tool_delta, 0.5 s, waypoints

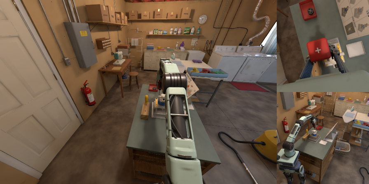R 219 472 792, 8 93 35, 98 -2 -19, 41. Base. Camera 741, 0 56 83, 100 0 0

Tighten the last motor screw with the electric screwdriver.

R483479503500501500490 B500500500
